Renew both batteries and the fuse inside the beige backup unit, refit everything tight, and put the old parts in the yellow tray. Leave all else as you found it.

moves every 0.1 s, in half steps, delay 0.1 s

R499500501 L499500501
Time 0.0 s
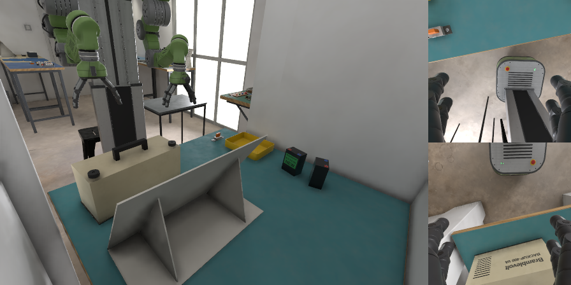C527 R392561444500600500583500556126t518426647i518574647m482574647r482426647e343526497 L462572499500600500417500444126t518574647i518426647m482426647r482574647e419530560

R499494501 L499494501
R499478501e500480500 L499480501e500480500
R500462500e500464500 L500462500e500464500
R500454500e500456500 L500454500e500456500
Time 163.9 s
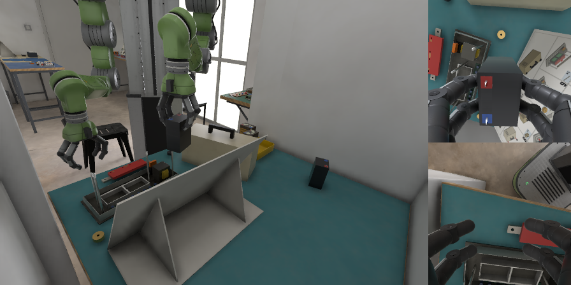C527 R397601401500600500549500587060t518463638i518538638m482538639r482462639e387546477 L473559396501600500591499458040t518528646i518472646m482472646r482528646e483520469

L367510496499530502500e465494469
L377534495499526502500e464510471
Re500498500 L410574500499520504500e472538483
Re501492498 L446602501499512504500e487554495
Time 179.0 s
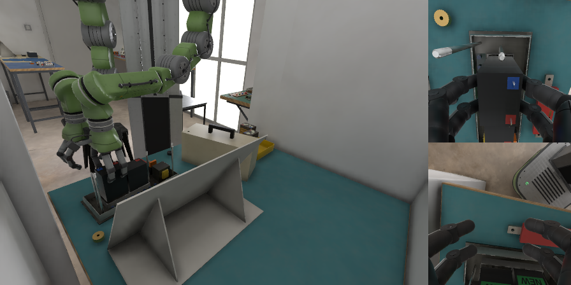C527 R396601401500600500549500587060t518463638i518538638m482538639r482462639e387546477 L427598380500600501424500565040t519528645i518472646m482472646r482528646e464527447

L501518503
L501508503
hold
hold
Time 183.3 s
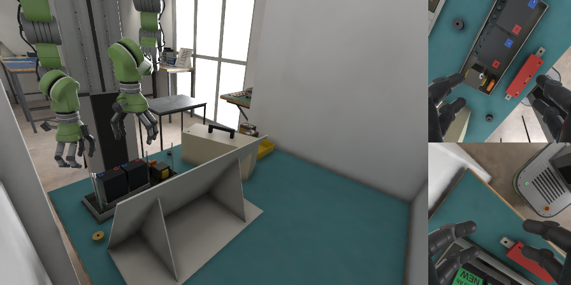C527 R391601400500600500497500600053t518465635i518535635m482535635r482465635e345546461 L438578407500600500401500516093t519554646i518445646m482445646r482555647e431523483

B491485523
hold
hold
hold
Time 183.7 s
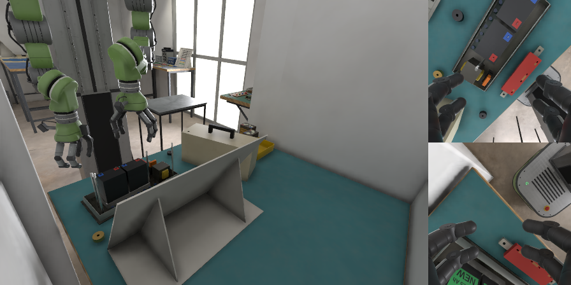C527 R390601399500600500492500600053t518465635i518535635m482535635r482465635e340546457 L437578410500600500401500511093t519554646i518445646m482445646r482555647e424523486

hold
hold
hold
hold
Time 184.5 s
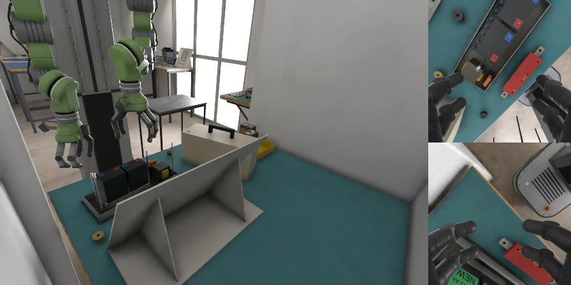C527 R391601399500600500492500600053t518465635i518535635m482535635r482465635e340546457 L438578410500600500401500511093t519554646i518445646m482445646r482555647e424523485

L493508507500476500500t500495500
L488516511500452500500t500499500i500501500m500501500r500499500
L483524514500428500500t500490500i500515500m500515500r500485500
L480532516500410500500t500501500i500502500m500502500r500498500
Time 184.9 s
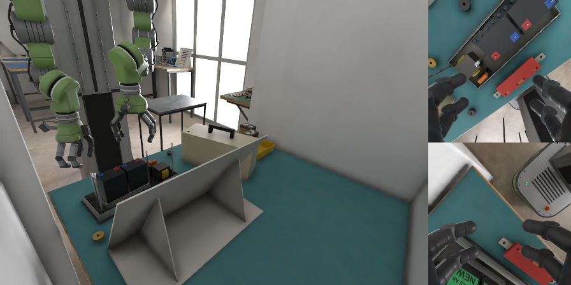C527 R391601399500600500492500600053t518465635i518535635m482535635r482465635e340546457 L436580411500600500401500485085t518550646i518449646m482449646r482551647e423525486

L480536516500402500500t500496500i500510500m500510500r500490500
L478536518499398498500t500504500i500495500m500495500r500505500
L478536518499396498500
L478536518500396500500t500502500m500494500
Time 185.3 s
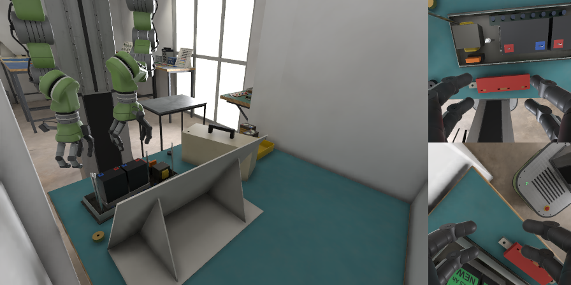C527 R391601399500600500492500600053t518465635i518535635m482535635r482465635e340546457 L432588414500600500434500424076t518548647i518455647m482455647r482545647e422531490

L478536518498396501500
L476536519498396501500
L476538519500396500500i500499500
L478536518500396500500
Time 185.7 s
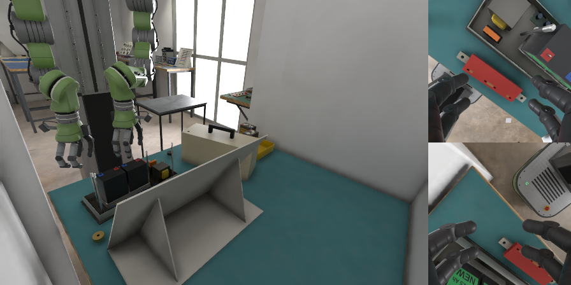C527 R391601399500600500492500600053t518465635i518535635m482535635r482465635e340546457 L427596417500600500504500400081t518549647i518452647m482451647r482549647e420536494

L478538518500398500500
L480542516500406500500
L483546514500420500500
L490544510498452501500
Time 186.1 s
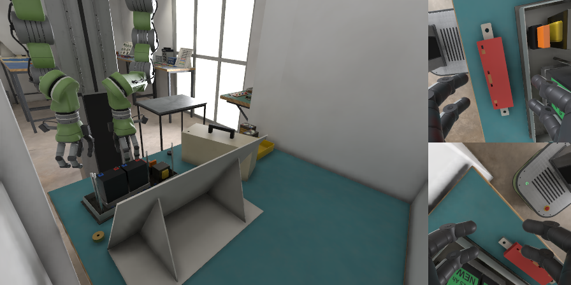C527 R391601399500600500492500600053t518465635i518535635m482535635r482465635e340546457 L423604420500600500567500426082t518549647i518451647m482451647r482549647e419540497

L496536505498482501500
L501520502
hold
hold
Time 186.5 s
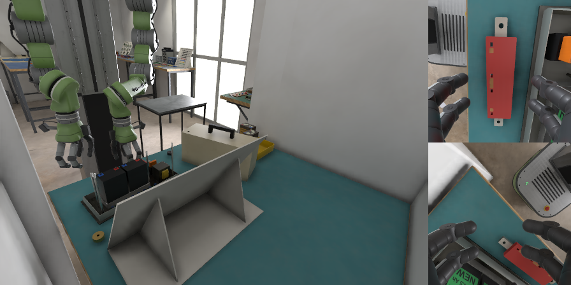C527 R391601399500600500492500600053t518465635i518535635m482535635r482465635e340546457 L422611421500600500577500436082t518549647i518451647m482451647r482549647e419542498

hold
L498506501t500494500i500505500m500505500r500495500
L497516499t500489500i500511500m500511500r500489500
L497528499t500489500i500512500m500512500r500488500
L498534501t500491500i500512500m500512500r500488500
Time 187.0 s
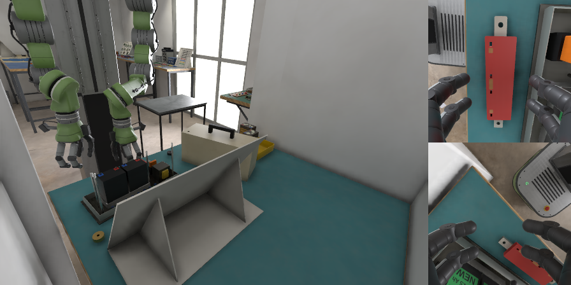C527 R391601399500600500492500600053t518465635i518535635m482535635r482465635e340546457 L422612421500600500577500436072t518543647i518455647m482455647r482545647e419542498

L498528501t500489500i500512500m500512500r500488500
L499520503t500489500i500512500m500512500r500488500
L499510503i500508500m500508500r500492500
Lt500496499i500507498m500507498r500493498
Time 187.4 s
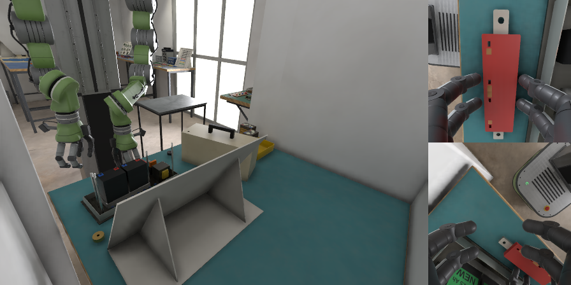C527 R391601399500600500492500600053t518465635i518535635m482535635r482465635e340546457 L422619421500600500577500436044t518530647i518470647m482470647r482530647e419543497

Lt500492497i500514496m500513496r500487496
Lt500487495i500521493m500521493r500479493
Lt500487496i500520494m500520494
hold
L500498500
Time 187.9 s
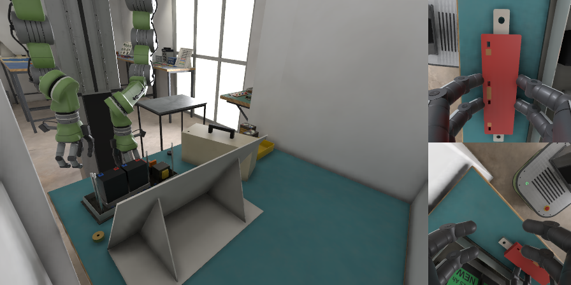C527 R391601399500600500492500600053t518465635i518535635m482535635r482465635e340546457 L422619421500600500577500436039t518527646i518473646m482473646r482527646e419543497

hold
L500498500
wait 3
L499492503
L499480503
L501460502
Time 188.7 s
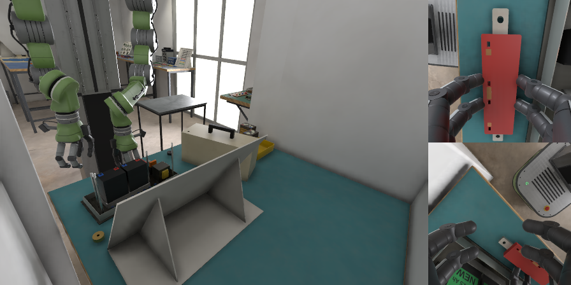C527 R391601399500600500492500600053t518465635i518535635m482535635r482465635e340546457 L422619421500600500577500436039t518527646i518473646m482473646r482527646e419543497

L500440500
L504414488
L508396470
L519400436502500499500
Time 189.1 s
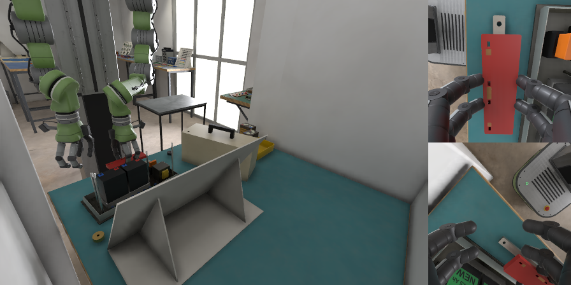C527 R391601399500600500492500600053t518465635i518535635m482535635r482465635e340546457 L422607420500600499577500436039t518527646i518473646m482473646r482527646e419541497

L527418409
L532430391
L534438391
L530470409
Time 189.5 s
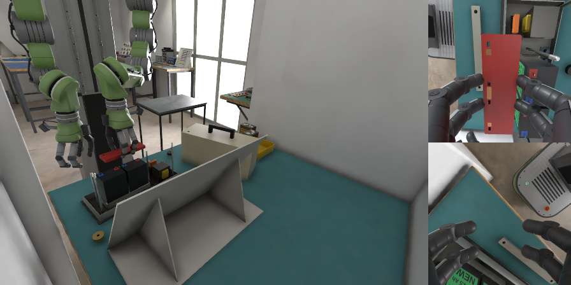C527 R391601399500600500492500600053t518465635i518535635m482535635r482465635e340546457 L428589403500600500577500436039t518527646i518473646m482473646r482527646e421533479

L521504432
L511526466
L503530491
L499522506
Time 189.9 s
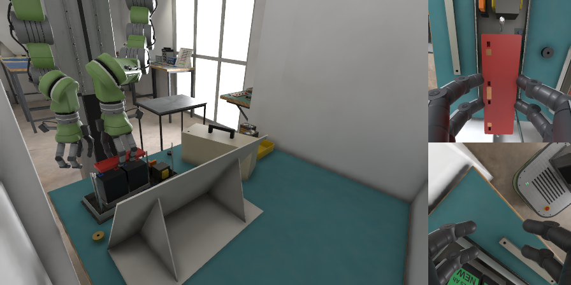C527 R391601399500600500492500600053t518465635i518535635m482535635r482465635e340546457 L433588387500600501577501436039t518527646i518473646m482473646r482527646e424524463

hold
L499500503
hold
hold
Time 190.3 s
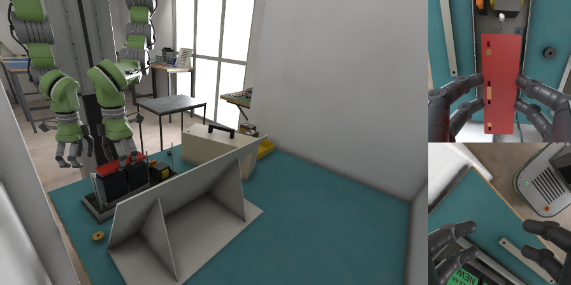C527 R391601399500600500492500600053t518465635i518535635m482535635r482465635e340546457 L432591387500600500577500436039t518527646i518473646m482473646r482527646e424525464

L499504503
L498510504
L499514506
L501514504
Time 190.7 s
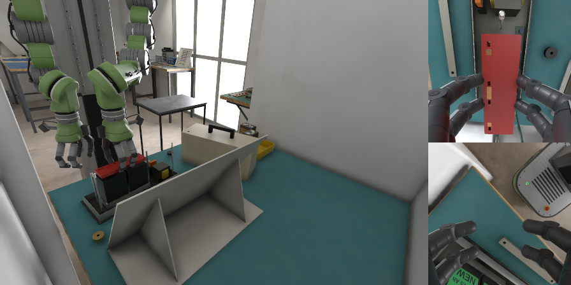C527 R391601399500600500492500600053t518465635i518535635m482535635r482465635e340546457 L432592387500600500577500436039t518527646i518473646m482473646r482527646e424525464

L499512503
L499510503
L499506503
hold
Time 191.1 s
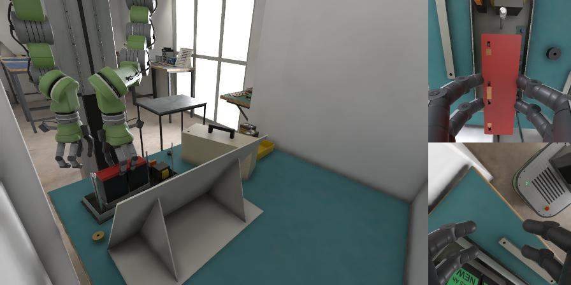C527 R391601399500600500492500600053t518465635i518535635m482535635r482465635e340546457 L432595387500600500577500436039t518527646i518473646m482473646r482527646e424526464

hold
Rt500505496i500495496m500495496r500505496 Lt500494499i500510498m500510498r500490498
R502500503 Lt500499500i500501500m500501500r500499500
R510504510500492500500 L499498503t500501500i500499500m500499500r500501500
R522508519500482500500i500497499m500498499r500503499 L499494503t500502500i500499500m500499500r500501500
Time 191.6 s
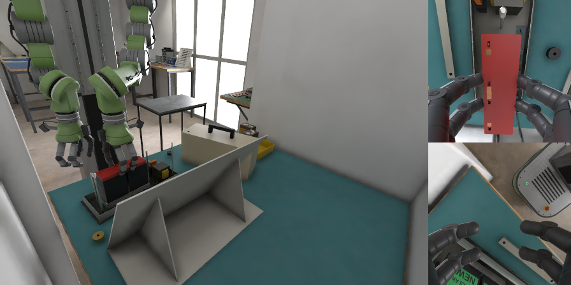C527 R391601400500600500491500600045t518470631i518531631m482531632r482469632e340546457 L432595387500600500577500436041t518528646i518472646m482472646r482528646e424526464

R544516533500466500500r500502499 L499482503t500502500i500498500m500498500r500502500
R565526545500452500500i500499499m500499499r500501499 L506464505500502500500t500502500i500498500m500498500r500502500
R581534558499440498500i500495498m500495498r500505498 L531448520500514500500t500508500i500491500m500491500r500509500
R591536566501434497500t500501500i500500499m500499500r500500499 L561444536500528500500t500509500i500490500m500490500r500509500
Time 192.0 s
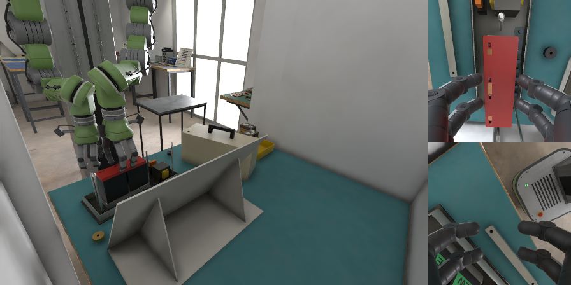C527 R402606407499600500464500593042t518470631i518529630m482529631r482471630e340546454 L433590388500600500576500435046t518531646i518470646m482470646r482531646e424525464

R589534565501436497500i500501500r500499500 L591456554500542500500r500508500
R579530555501442497500i500502501r500498501 L610468565500552500500
R557522541502458499500m500501500 L621478570502558499500
R535512527502474499500 L622482571502558499500
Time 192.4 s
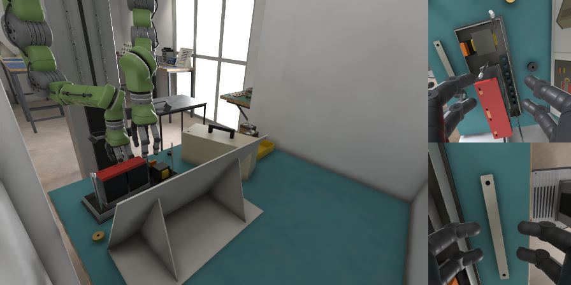C527 R419613419499600500428500570041t518471631i518529630m482528631r482471630e346548448 L453581399500600499552499415063t518539646i518461646m482461646r482539646e430527472

R515504514501488497500 L621496570502558499500
R503500505 L613516565502554499500
L583562550502540499500
L552602532502526499500
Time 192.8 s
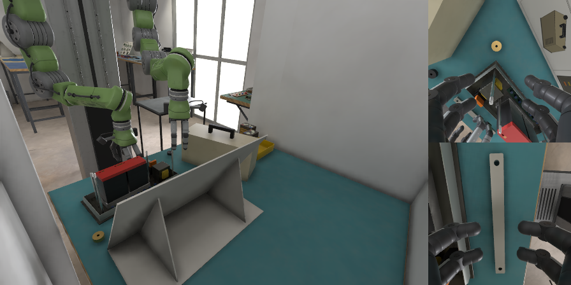C527 R422614421500600500423500564041t518471631i518529630m482529631r482471631e349548447 L477583412500600499515499401063t518539646i518460646m482460646r482540646e438526479

L523622516
L508616504499504498500
L498588501
L496554501
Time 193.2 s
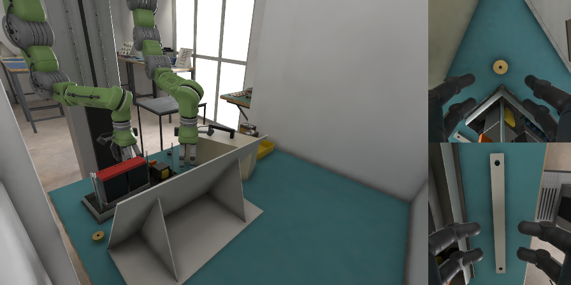C527 R422614421500600500423500564041t518471631i518529630m482529631r482471631e349548447 L482607415499600501506501400063t518539646i518460646m482460646r482540646e441531480

L496526501
L498508501
hold
hold
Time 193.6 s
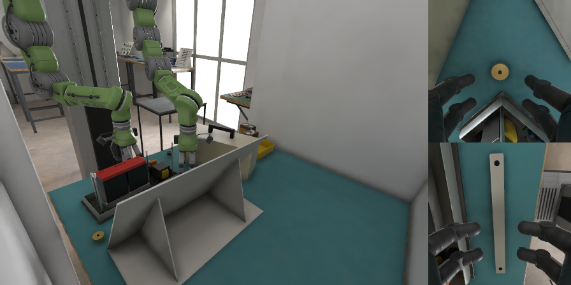C527 R422614421500600500423500564041t518471631i518529630m482529631r482471631e349548447 L481612415500600500507500400063t518539646i518460646m482460646r482540646e442532479

hold
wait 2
R499500498
hold
R498500501
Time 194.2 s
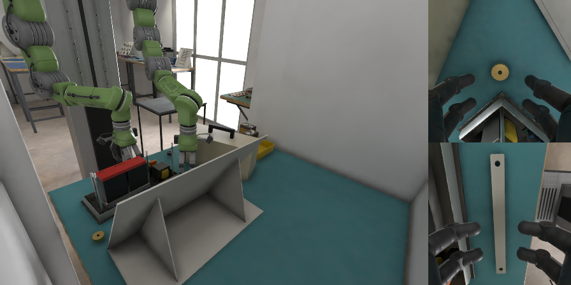C527 R422614421500600500423500564041t518471631i518529630m482529631r482471631e349548447 L481612415500600500507500400063t518539646i518460646m482460646r482540646e442532479

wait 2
R498508501t500505500i500495500m500495500r500505500 L498498501
R498518501
R498524501t500505500i500495500m500495500r500505500
R499524503500498500500i500495500m500495500r500505500
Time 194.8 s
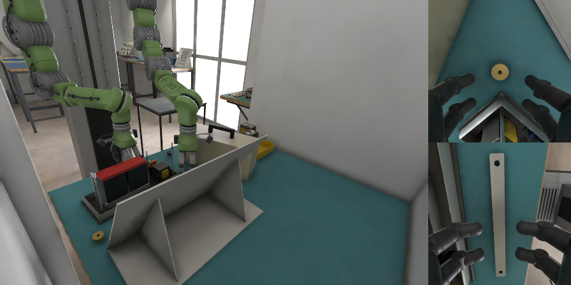C527 R422616421500600500423500564035t518475631i518526630m482526631r482474631e349548447 L481612415500600500507500400063t518539646i518460646m482460646r482540646e442532479

R499526503i500495500m500495500r500505500
R499526503t500502500i500495500m500495500r500505500
R498524501t500503500i500495500m500495500r500505500
R500520500t500503500i500495500m500495500r500505500
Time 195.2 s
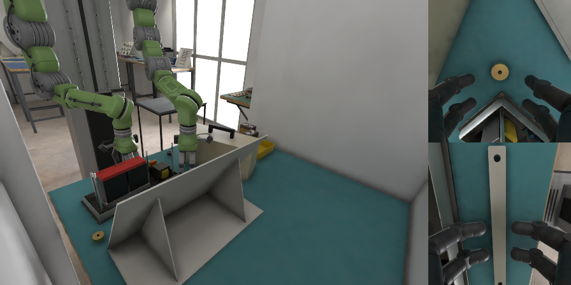C527 R422622421500600500422500563026t518478631i518520630m482520631r482480631e350548446 L481612415500600500507500400063t518539646i518460646m482460646r482540646e442532479

R498512501t500504500i500495500m500495500r500505500
Rt500504500i500495500m500495500r500505500
Rt500504500i500501500m500498500r500501500
Rt500504500i500501500m500501500
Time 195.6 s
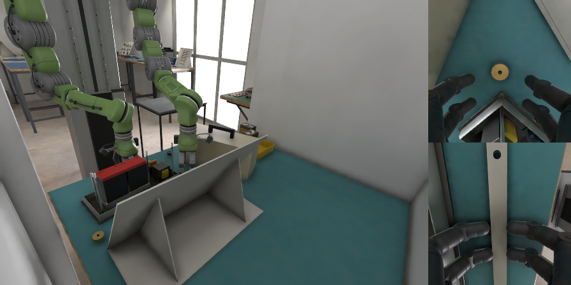C527 R422625421500600500423500563017t518482631i518515631m482515631r482484631e350548446 L481612415500600500507500400063t518539646i518460646m482460646r482540646e442532479

Rt500500499i500497499m500497499r500503499
Rt500503497i500491496m500492496r500508496
Rt500505496i500487494m500487493r500512494
Rt500507496i500488494m500487493r500514493
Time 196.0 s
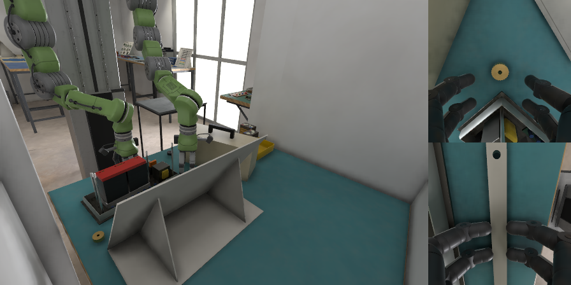C527 R422625421500600500423500563015t518484630i518514630m482515631r482484631e350548446 L481612415500600500507500400063t518539646i518460646m482460646r482540646e442532479

R500498500
R500492500
R500482500
R498462501
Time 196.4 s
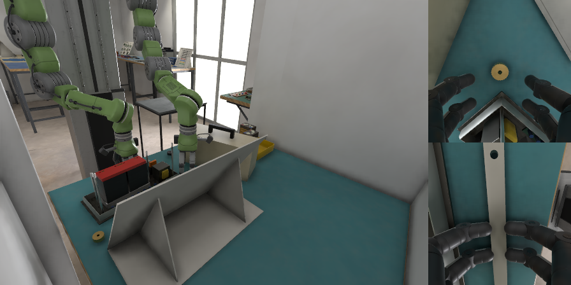C527 R422624421500600500423500563013t518484630i518513630m482514630r482485630e350548446 L481612415500600500507500400063t518539646i518460646m482460646r482540646e442532479

R499442503
R502418499
R503406493
R509404474
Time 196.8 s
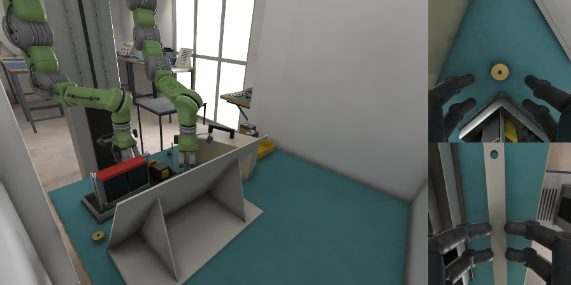C527 R422613421500600500422500563013t518484630i518513630m482514630r482485630e349548447 L481612415500600500507500400063t518539646i518460646m482460646r482540646e442532479

R515412455501502502500
R521428435
R526442419501502502500
R528450410498504501500
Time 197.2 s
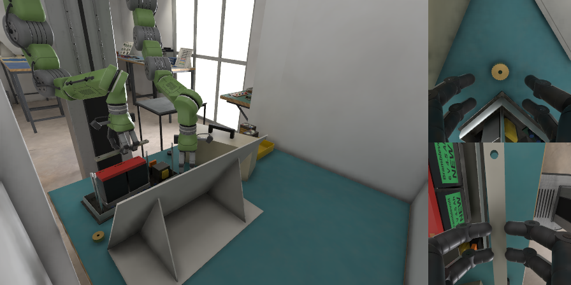C527 R425595412501600500423500564013t518484630i518513630m482514630r482485630e355546444 L481612415500600500507500400063t518539646i518460646m482460646r482540646e442532479

R527454409
R523466416498502501500
R520480428500502500500
R513502455
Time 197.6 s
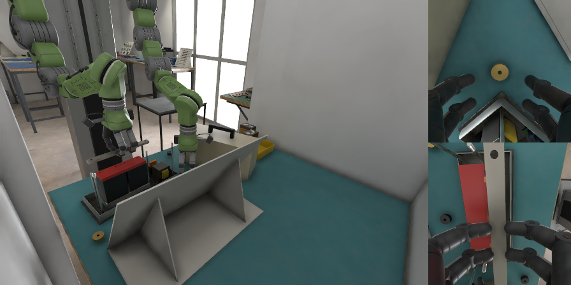C527 R430587393500600500424500565013t518484630i518513630m482514630r482485630e367542435 L481612415500600500507500400063t518539646i518460646m482460646r482540646e442532479

R503520483
R498518501
hold
hold
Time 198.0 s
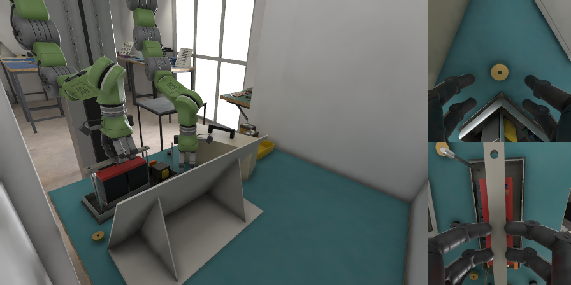C527 R432589387500600501425499566013t518484630i518513630m482514630r482485630e370541431 L481612415500600500507500400063t518539646i518460646m482460646r482540646e441532479

hold
R499508503
R499514503
R499516503
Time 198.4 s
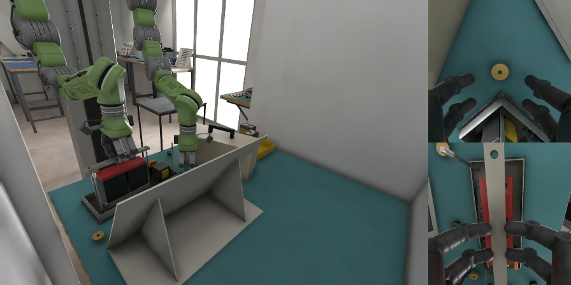C527 R432590388500600500425500566013t518484630i518513630m482514630r482485630e370541432 L481612415500600500507500400063t518539646i518460646m482460646r482540646e441532479

R499514503
R498508501
hold
hold
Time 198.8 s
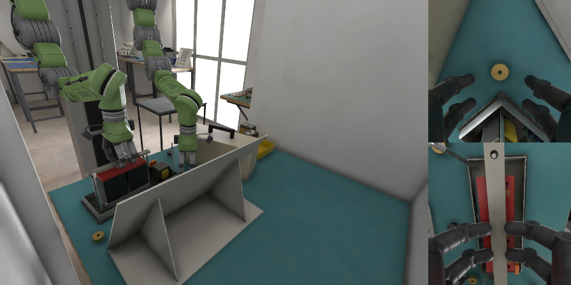C527 R432593388500600500425500566013t518484630i518513630m482514630r482485630e370542432 L481612415500600500507500400063t518539646i518460646m482460646r482540646e441532479

R498506501
R498514501
R498516501
R498514501
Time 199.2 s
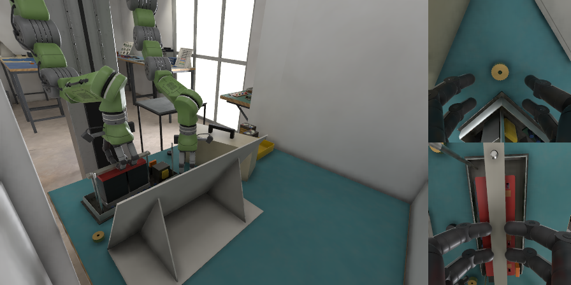C527 R432595388500600500425500566013t518484630i518513630m482514630r482485630e370542432 L481612415500600500507500400063t518539646i518460646m482460646r482540646e441532479

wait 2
Rt500504498i500491495m500491495r500510495
Rt500502500i500497499m500497499r500504499
R498498501t500499500i500501500m500501500r500499500
R498494501t500499500m500501500
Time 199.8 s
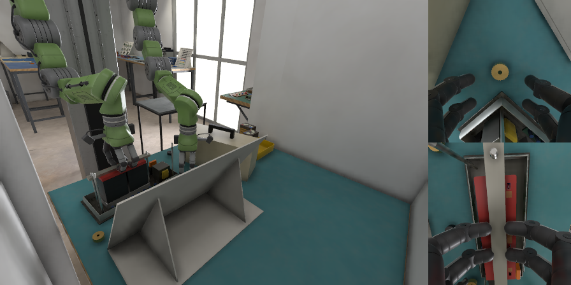C527 R432596388500600500425500566014t518484630i518514630m482514630r482485630e370542432 L481612415500600500507500400063t518539646i518460646m482460646r482540646e442532479

R498482501t500498500i500502500m500502500r500498500
R498466501t500498500i500502500m500502500r500498500
R499458503t500495500i500507500m500506500r500495500
R499460503t500492501i500510500m500510500r500492500
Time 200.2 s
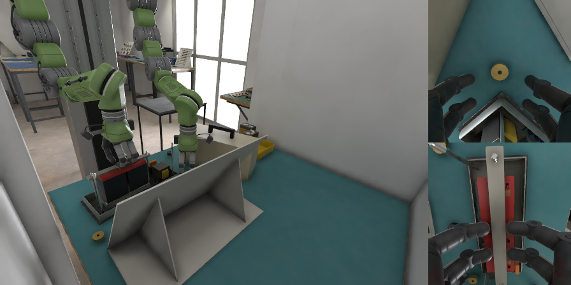C527 R432591388500600500425500566018t518481630i518516630m482517630r482482631e370542432 L481612415500600500507500400063t518539646i518460646m482460646r482540646e441532479

R499476503t500494500r500493500
R498490501t500496500r500495500
hold
Ri500501500
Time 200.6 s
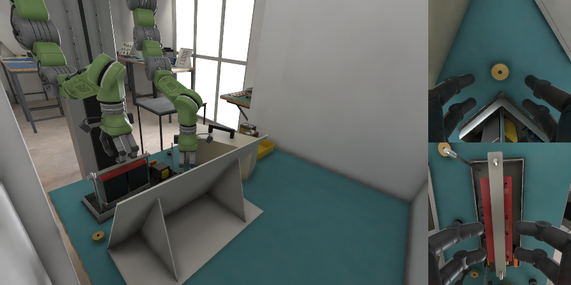C527 R432587388500600500425500566034t518474630i518525630m482526631r482475631e370541432 L481612415500600500507500400063t518539646i518460646m482460646r482540646e441532479

hold
Rt500495506i500506506m500506506r500494506
Rt500481514i500521514m500520514r500480514
Rt500469516i500537516m500537516r500463516
Rt500462510i500540510m500540510r500460510
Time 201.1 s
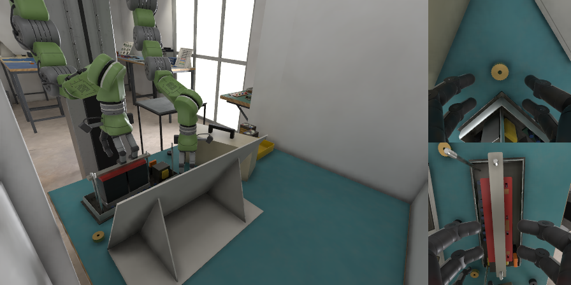C527 R432587388500600500425500566050t518467637i518533637m482533637r482467637e371541431 L481612415500600500507500400063t518539646i518460646m482460646r482540646e441532479

Rt500471503
Ri500513499m500513499r500487499
hold
hold
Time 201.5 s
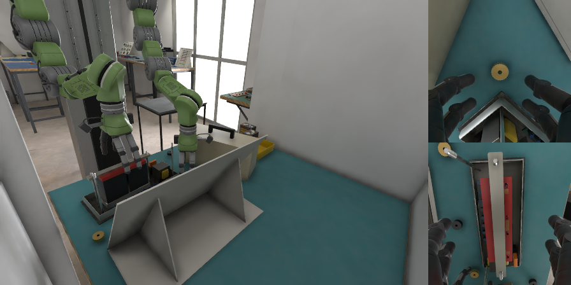C527 R432587388500600500425500566126t518427647i518573647m482574647r482427647e371541431 L481612415500600500507500400063t518539646i518460646m482460646r482540646e441532479

R499486498500496500500t501503500i500498500m500497500r500502500
R498476487500488500500t501509500i500492500m500492500r500508500
R496472452500464500500t500511500i500489500m500489500r500511500
R494476417500436500500t500510499i500489499m500490499r500510499
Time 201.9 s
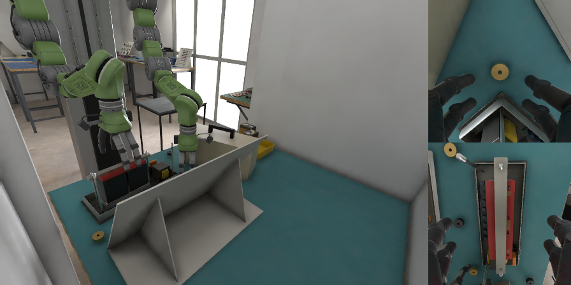C527 R432584386500600500420500560119t519433647i518568647m482568647r482432647e371540431 L481612415500600500507500400063t518539646i518460646m482460646r482540646e441532479

R492476389500418500500t500507499i500490499m500490499r500510499
R489480379500408500500t500505500i500489500m500489500r500510500
R488500377499408498500t500505500i500488500m500488500r500511500
R489530389497414499500t500506500i500488500m500488500r500512500
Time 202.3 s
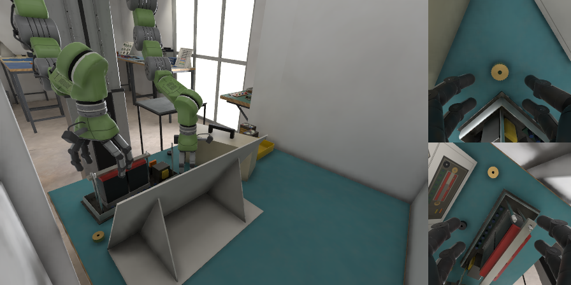C527 R431581362500600501400500505096t519442647i518554647m482555647r482445647e377533418 L481612415500600500507500400063t518539646i518460646m482460646r482540646e442532479

R490570422497440499500t500507500i500488500m500488500r500511500
R493602458497466499500t500508500i500495500m500495500r500510500
R496614488t500508500i500495500m500495500r500505500
R500604500496496498500t500509500m500497500r500504500
